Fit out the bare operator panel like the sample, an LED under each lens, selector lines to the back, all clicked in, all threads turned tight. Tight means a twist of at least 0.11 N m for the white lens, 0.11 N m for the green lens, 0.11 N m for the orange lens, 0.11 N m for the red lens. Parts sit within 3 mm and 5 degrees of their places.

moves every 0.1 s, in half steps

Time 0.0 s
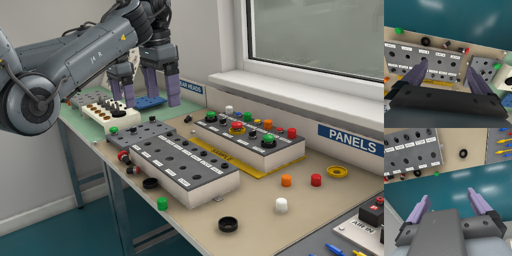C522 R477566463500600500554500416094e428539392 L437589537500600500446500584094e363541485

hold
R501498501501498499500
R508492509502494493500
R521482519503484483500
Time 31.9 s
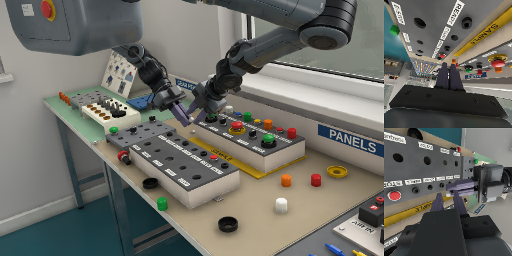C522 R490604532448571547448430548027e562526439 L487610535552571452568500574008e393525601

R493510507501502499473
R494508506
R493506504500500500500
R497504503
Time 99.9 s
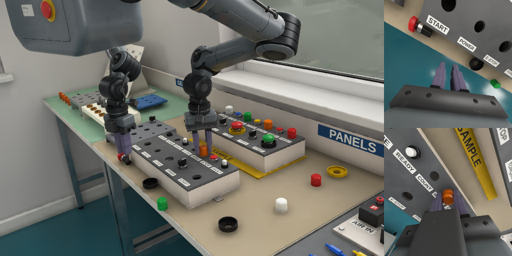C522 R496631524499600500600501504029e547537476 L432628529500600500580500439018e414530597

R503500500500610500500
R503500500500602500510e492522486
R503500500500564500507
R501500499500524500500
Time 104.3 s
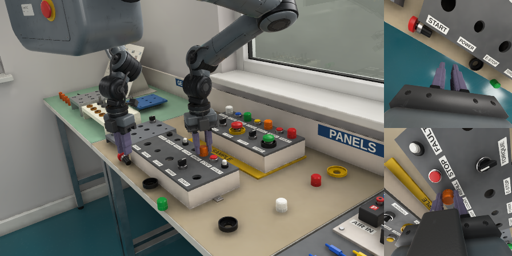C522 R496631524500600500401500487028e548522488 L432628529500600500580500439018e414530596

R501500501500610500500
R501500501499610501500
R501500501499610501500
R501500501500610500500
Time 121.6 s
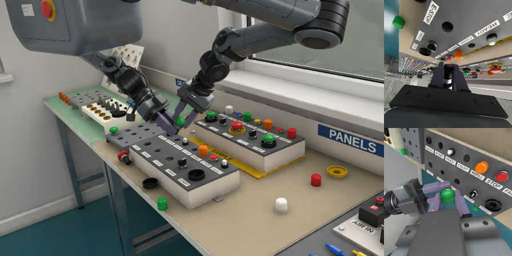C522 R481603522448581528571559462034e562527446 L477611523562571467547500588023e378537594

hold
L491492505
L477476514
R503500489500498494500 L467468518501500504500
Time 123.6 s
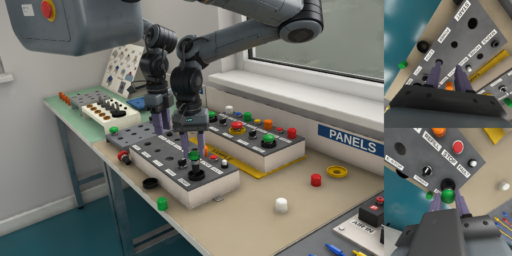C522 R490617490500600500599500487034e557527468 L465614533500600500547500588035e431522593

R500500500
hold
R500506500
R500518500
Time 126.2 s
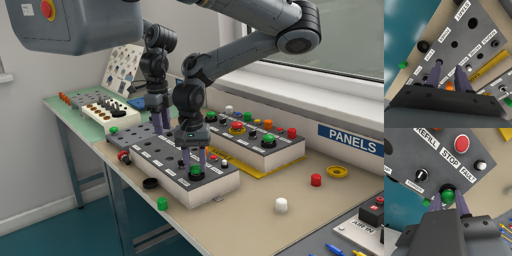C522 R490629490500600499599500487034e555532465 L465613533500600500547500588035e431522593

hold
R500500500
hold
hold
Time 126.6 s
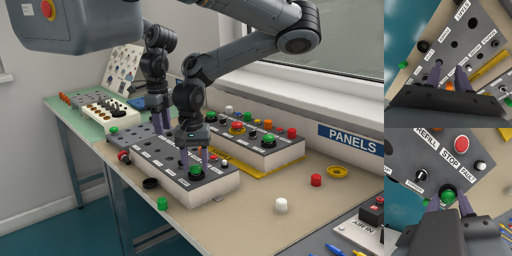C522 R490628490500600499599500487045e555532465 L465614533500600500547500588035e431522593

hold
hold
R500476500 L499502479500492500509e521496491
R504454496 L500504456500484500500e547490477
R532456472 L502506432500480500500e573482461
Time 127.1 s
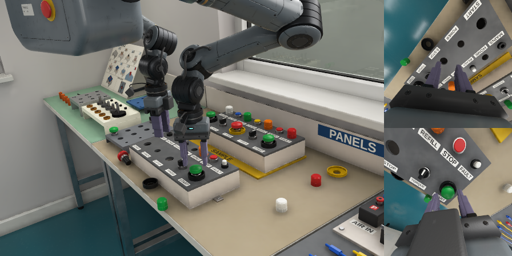C522 R491622489500600499599500487045e556530466 L465614526500600500540500592036e436521591

R556472449 L499512418500474500500e586484443
R568500435501500499500 L499520409500470500500e576508432
R567526436 L498526408500468500500
R549538450 L495530408500468500500
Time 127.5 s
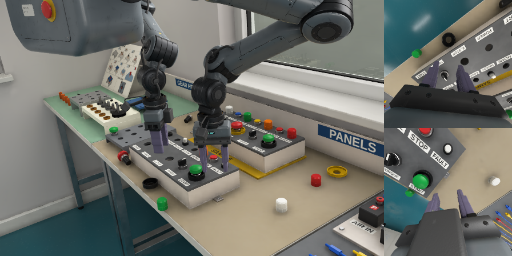C522 R504623477500600499599500487045e564523444 L465618509500600500521500598044e452523576

R535536467 L498536411500470500500
R519522485 L496544418500470500500
L498550419500468500500
L497554428500470500500e496562432
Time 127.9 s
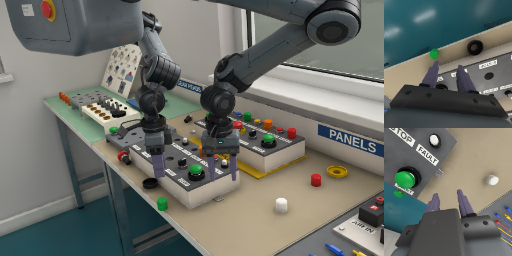C522 R509627473500600499599500487045e564522435 L465629488500600500494500600044e458536559

L499556438499472499500
L498550452499476499500e478552457
R500502500 L499540467500484500500e474548470
L499522484500492500500e481530485
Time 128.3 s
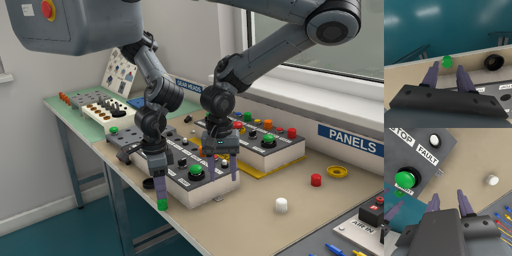C522 R509628473500600499599500487045e564523435 L464639479500600500479500598044e453548549

R500500500
hold
hold
hold
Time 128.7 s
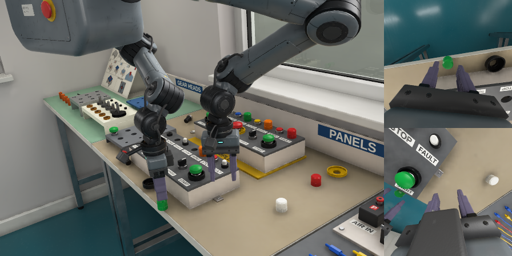C522 R509628473500600500599500487045e564523435 L464639479500600500479500598044e452549548

L500510500
L501522501e482518498
L500530500e470530498
L499532499500498500460e468530498
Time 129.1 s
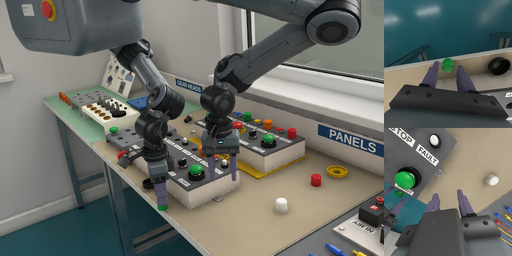C522 R509628473500600500599500487045e564523435 L464644479500600500478500598044e449552548

L500524500500498500460e473524498
L500514500500500500460e480516500
L500506500500500500460
hold
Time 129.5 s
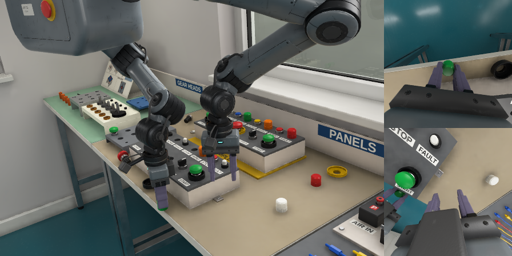C522 R509628473500600500599500487045e564522435 L464647479500600500478500598028e445556547

hold
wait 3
Le483514500
L501502499e452536496
Le432550490
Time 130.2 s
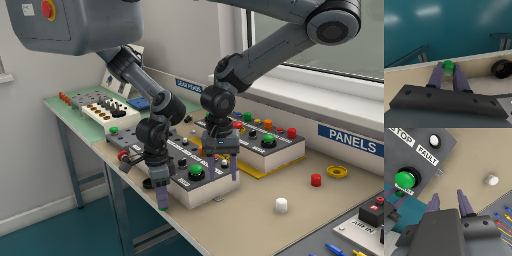C522 R509628473500600500599500487045e564522435 L464647479500600500478500597028e440560547

Le427550484
Le406560474
Le402564472
Le400564471
Le397564471
Le396566469
Le393566469
Le390568466
Le389570465
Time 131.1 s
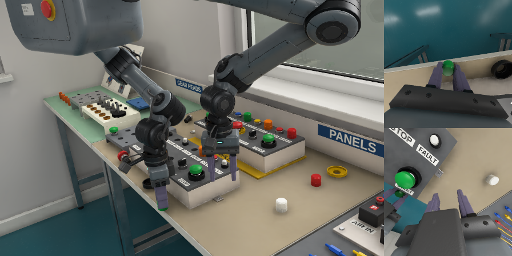C522 R509628473500600500599500487045e564522435 L464647478500600500478500598028e439561546

Le270618401
Le324578417
Le270566396
L488506511503500503500e322538427
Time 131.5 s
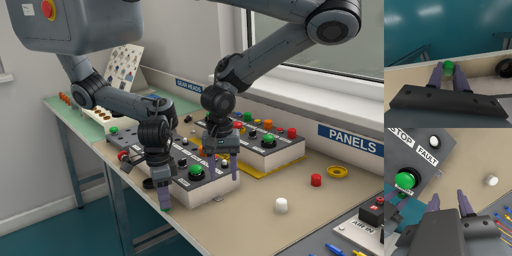C522 R509627473500600500599500487045e564522435 L466647476501600498478502598028e408576532

Le389514468
Le448502497
Le477500505
Le483500502
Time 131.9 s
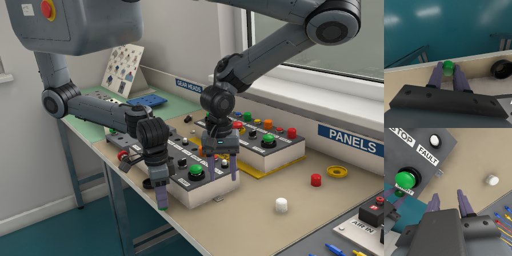C522 R509628473500600500599500487045e564522435 L464647479499600500478500598028e392577527

hold
R501500501 L500498500e487500498
R521500508500490500500 L500480500e485500495
R545500512501478501500 L500458497e487500495
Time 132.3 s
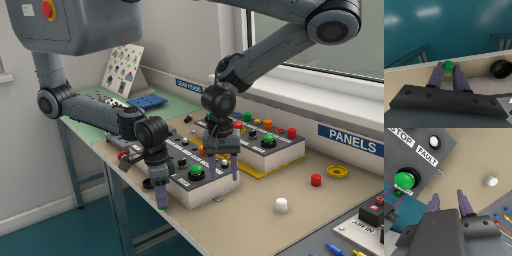C522 R510628473500600500600500490045e564522435 L464645479499600500478500598028e388577526

R563502517501470501500 L507434507501498499500e487498495
R573502519500464500500 L508418520500496500500
R574504523500462500500e509470495 L509420544500494500500
R574504523500462500500 L514430564500494500500
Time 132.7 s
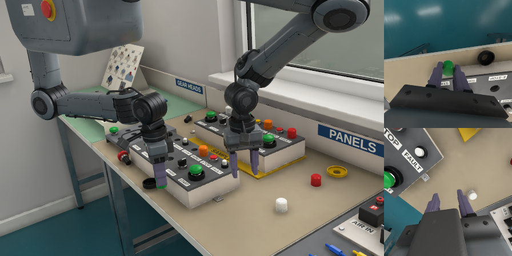C522 R525628478500600500599500516045e566515431 L465629484500600499476501597028e384577524

R576504522500462500500 L519442581501494501500
R575506520500464500500 L523456588501494501500
R575508520501464499500 L525468595501494499500
R573510521501462499500 L525476598501492499500
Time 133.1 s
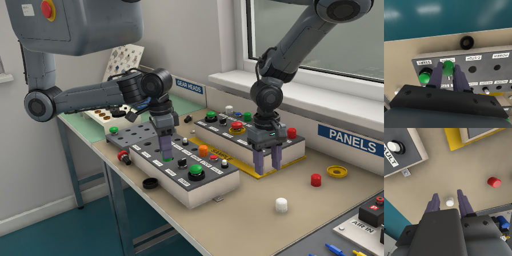C522 R542630482500600500590500543045e567512431 L470619503500600499471501596028e382577520

R575512520500462500500e504488521 L526484600501492501500
R575512520500462500500 L526492600501494501500
R576514522501462499500 L526500600501494499500
R572518520499462499500 L523506600501494499500
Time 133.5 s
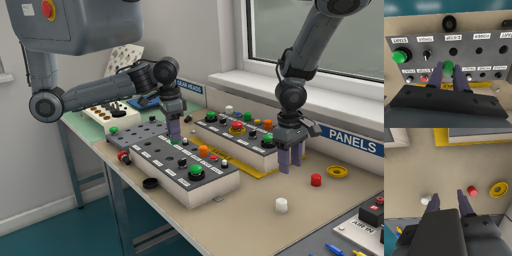C522 R559632487500600500574500567045e568510435 L475617525500600499466500594028e387577517

R572520523499462499500e498512524 L523514597500494500500
R572522523500464500500e497516525 L525520593500494500500
R562526516500468500500 L518524574
R551526512501472499500 L512524553503496500500
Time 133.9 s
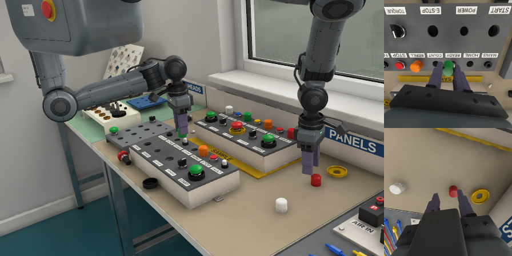C522 R572637491500600500556501583045e567513442 L480620542500600499463501593028e394578518

R528516506501482499500 L505516528
R510504502
L501502499
R500500500500500500500
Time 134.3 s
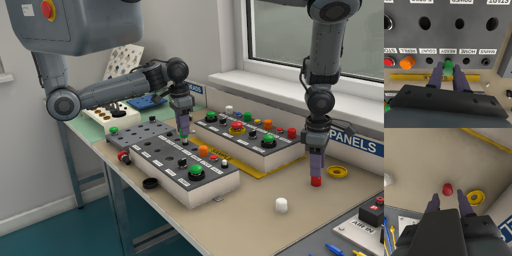C522 R578639492500600500546500589045e567514444 L481623548500600500461500592028e396578520

hold
hold
L500516500
L501530501499500501500
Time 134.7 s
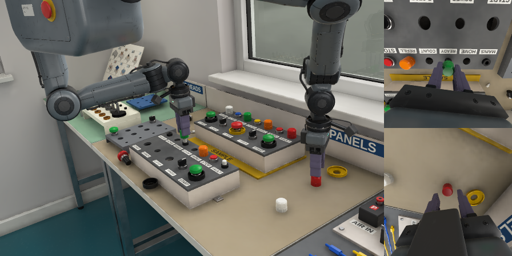C522 R578639492500600500546500589045e567514444 L481624548500600500462500592028e395578520

L501528501
L500518500
L500512500
L499510499
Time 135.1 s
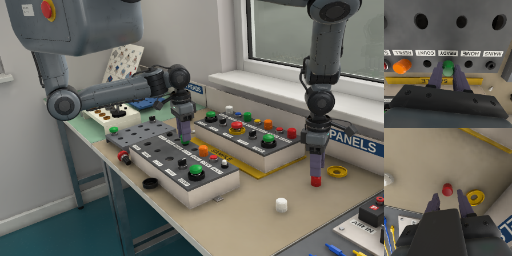C522 R578639492500600500546500589045e567514444 L481629548499600499461500592028e396578521

L500504500
L500502500
hold
hold
L500502500500546500505
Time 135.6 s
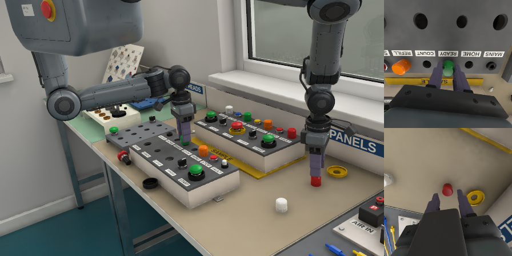C522 R578639492500600500546500589045e567514444 L481629548499600499461500592028e396578521

L500502500499592499500
L500502500499610499500
L500502500499612499500
L500502500500610500500
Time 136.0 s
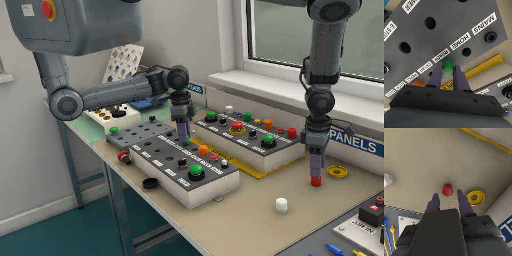C522 R578639492500600500546500589045e567514444 L481629548499600500535501594028e398578518

L500502500499610501500
L500502500497612500500
L500502500499612499500
L500502500500610500500
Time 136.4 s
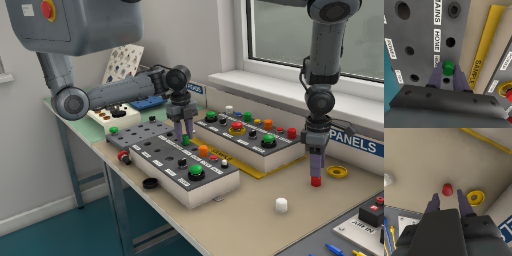C522 R578639492500600500546500589045e567514444 L481629548499600500593501537028e402577516

L500502500500610500500
R500500500 L500502500497612500500
L500502500497612500500e523496495
L500502500499610499500e508498500
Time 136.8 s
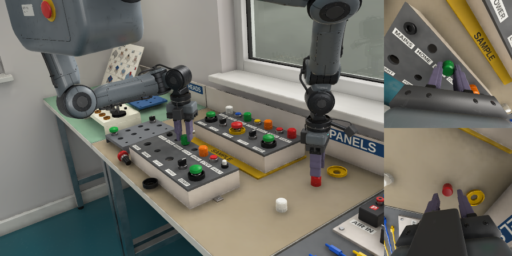C522 R578639492500600500546500589045e567514444 L481629548499600499594501465028e408576514

L500502500499608499510e500500503
L500502500500592500508
L500502500500570500500e500500503
L500502500499538499500
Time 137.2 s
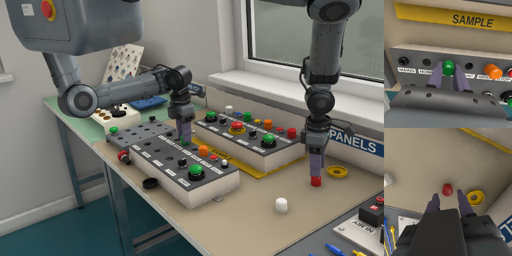C522 R578639492500600500546500589045e567514444 L481629548499600500542501409030e408576514

hold
L500500500500502500500
L500500500
hold
hold
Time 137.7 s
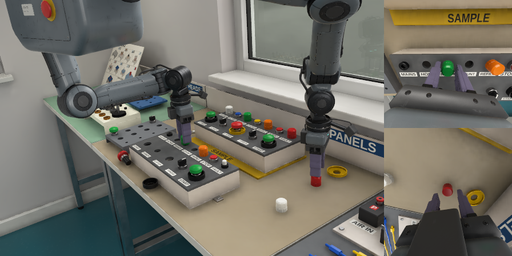C522 R578639492500600500546500589045e567514444 L481630548499600500537500407036e408576514

L500500500500454500500
L500500500500408500500
L499500501501392501500
L500500500501390501500
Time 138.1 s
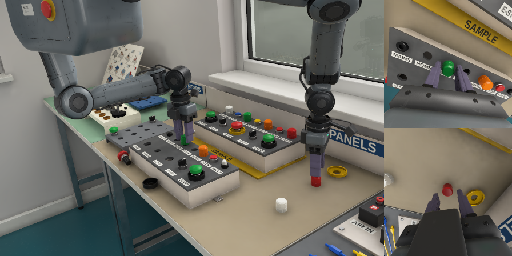C522 R577639492500600500546500589045e567514444 L481630548499600500580501440036e404577515

L500500500501390499500
L500500500501390499500
L500500500501392501500
L501500499501392501500
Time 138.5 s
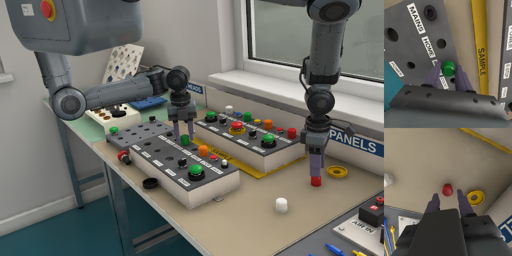C522 R577639492500600500546500589045e567514444 L481630548499600500598501519036e399577518

L501500499500390500500
L499500501500392500500
L500500500501392501500
L500500500501390501500
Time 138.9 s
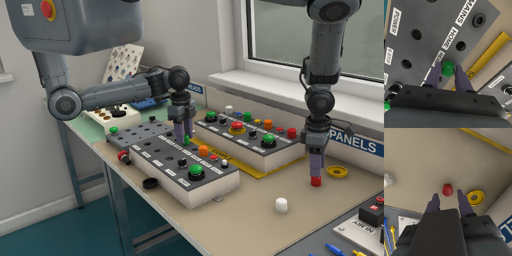C522 R577639492500600500546500589045e567514444 L481630548499600499552501585036e396577520

L500500500503390500500
L500500500503392500500
L501500501500392500500
L501500501500392500500
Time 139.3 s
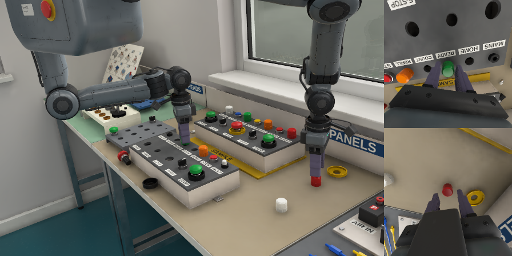C522 R577639492500600500546500589045e567514444 L481630548499600500482500598036e395578523

L500500500501390501500
L500500500501390501500
L500500500500390500500
L500500500501392499500
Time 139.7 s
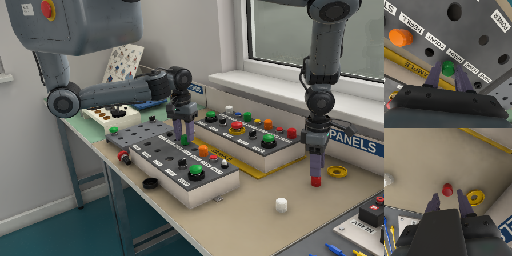C522 R578639492500600500546500589045e567514444 L481630548499600499410500543036e395577527

L499500499501392501500
L500500500501390501500
L501500501501390501500
L500500500500396500487
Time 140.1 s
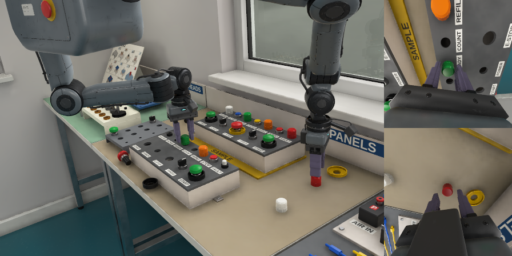C522 R578639492500600500546500589045e567514444 L481630548499600500408499462036e397577532

L500500500500420500500
L500500500500448500500
L500500500500474500500
L500500500500500500500
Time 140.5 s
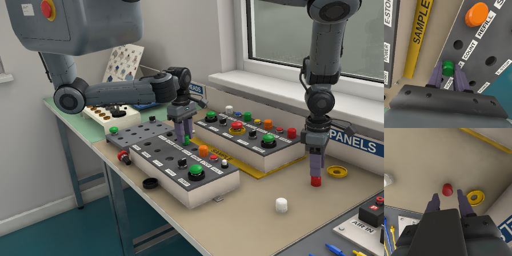C522 R578639492500600500546500589045e567514444 L481630548500600499432499427029e399577534

L500500500500546500500
L500500500500588500500
L500500500500606500500
L500500500500610500500
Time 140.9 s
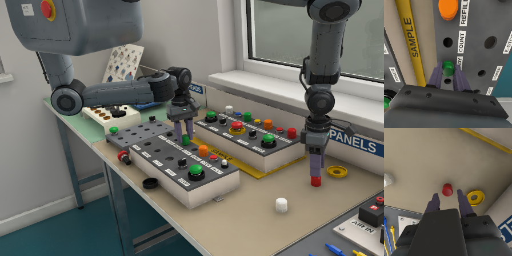C522 R577639492500600500546500589045e567514444 L481630548499600500404499472028e397577531

L500500500499610499500
L500500500499610499500
L500500500500610500500
L500500500499608499500
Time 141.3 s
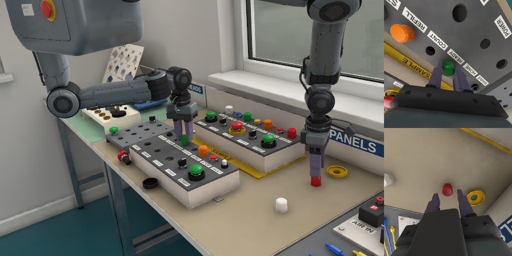C522 R577639492500600500546500589045e567514444 L481630548499600500415499553028e395577527

L500500500499608499500
L500500500499608499500
L500500500497608500500
L500500500497610500500
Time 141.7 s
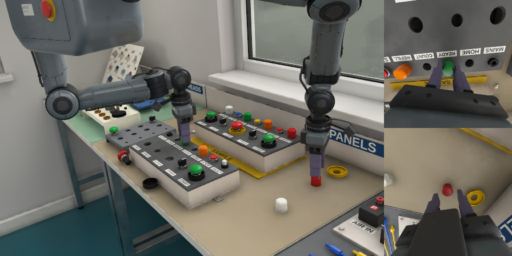C522 R577639492500600500546500589045e567514444 L481630548499600500482500598028e395578523

L500500500499610499500
L500500500499610499500
L500500500497608500500
L500500500499608501500
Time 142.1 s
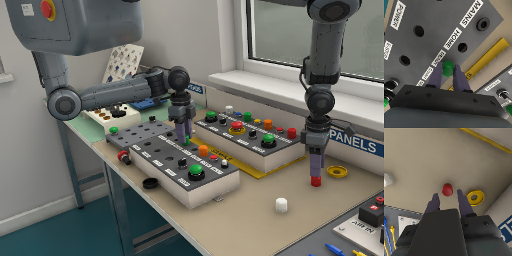C522 R577639492500600500546500589045e567514444 L481630548499600500561501579028e396577519

L500500500499610501500
L500500500497608500500
L500500500497610500500
L500500500500610500500
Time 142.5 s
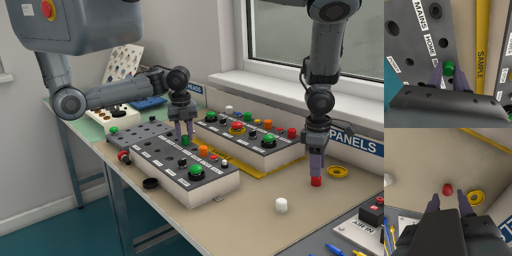C522 R577639492500600500546500589045e567514444 L481630548499600500598501519028e400577517

L500500500500608500500
L500500500499608501500e519498493
L500500500500610500500
L500500500499610499500
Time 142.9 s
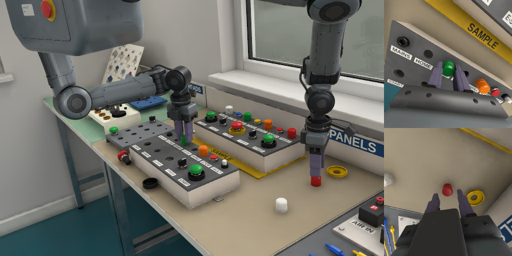C522 R577639492500600500546500589045e567514444 L481630548499600500573501432028e404577516

L500500500497610500500
L500500500499606501510e519496493
L500500500499592499508e504500499
L500500500499574499500
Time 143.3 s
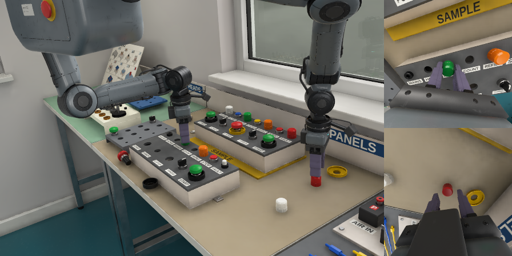C522 R578639492500600500546500589045e567514444 L481630548499600500511500401028e408576515

L500500500500542500500
L500500500499514501500
hold
hold
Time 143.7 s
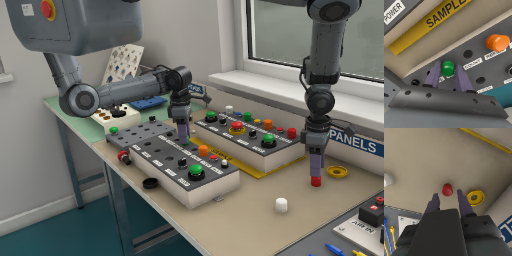C522 R577639492500600500546500589045e567514444 L481630548499600500484500401036e410576514

hold
hold
L500500500501452499500
L500500500501406499500
L497500500500392500500
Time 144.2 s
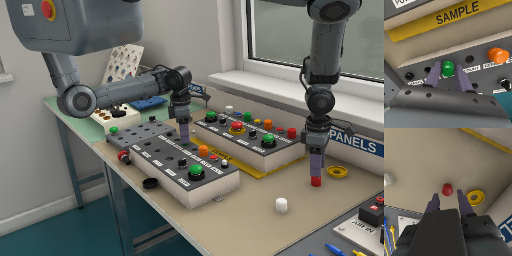C522 R578639492500600500546500589045e567514444 L481630548499600500519500402036e407576515

L500500500500392500500
L500500500501392501500
L500500500501390501500
L500500500500390500500
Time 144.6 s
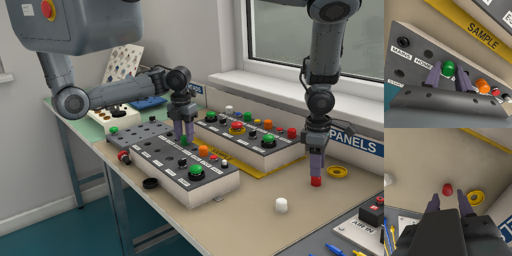C522 R578639492500600500546500589045e567514444 L481630548499600500586501449036e401577517

L501500499501392499500
L500500500501392501500
L500500500501392501500
L500500500501392501500
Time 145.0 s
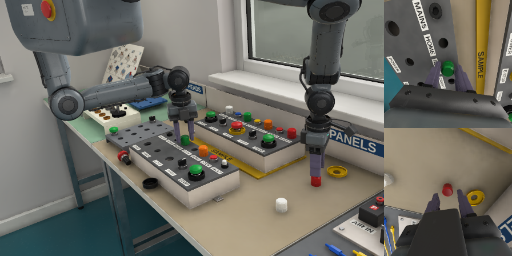C522 R577639492500600500546500589045e567514444 L481630548499600499598501519036e398577519

L500500500500392500500
L500500500501390499500
L499500499501390501500
L500500500501392501500
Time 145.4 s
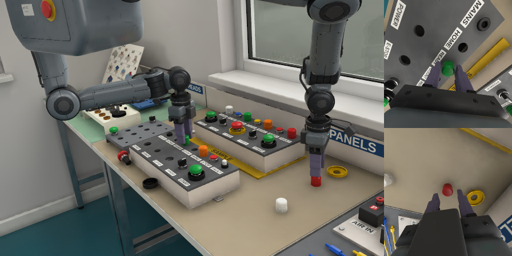C522 R577639492500600500546500589045e567514444 L481630548499600499543501590036e395578521

L501500501501392501500
L500500500500390500500
L500500500501390499500
L500500500501392501500
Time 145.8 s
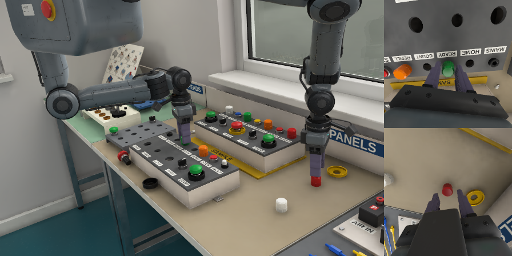C522 R577639492500600500546500589045e567514444 L481630548500600499462501592036e394578525

L500500500501392501500
L501500501501390501500e511498526
L500500500500390500500
L500500500500392500500
